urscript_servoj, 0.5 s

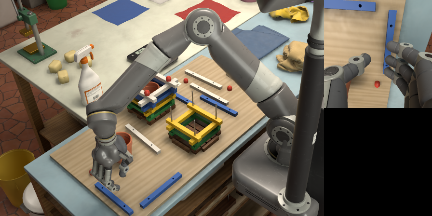R joints -10 42 44 100 -52 63 -38, 476 372 111, -1 -1 -100, 1 100 -1, 28, tips 0 -27 176, 30 25 178, 0 25 178, -30 25 178. Torso joints 746. Base. Camera -416 905 1244, 58 -50 -64, -70 -71 -9
servoj([-0.1681, 0.7359, 0.7624, 1.7393, -0.9131, 1.0929, -0.6714])
rq_move(208)
set_thumb([0.000, -0.027, 0.176])
set_index([0.030, 0.025, 0.178])
set_middle([0.000, 0.025, 0.178])
set_ring([-0.030, 0.025, 0.178])
set_torso([0.746])
set_base([0.000, 0.000, 0.0000])

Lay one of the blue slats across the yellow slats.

servoj([-0.2538, 0.8287, 0.7154, 1.6815, -0.9543, 1.0424, -0.5973])
set_ring([-0.030, 0.024, 0.178])
set_base([0.000, 0.000, 0.0002])
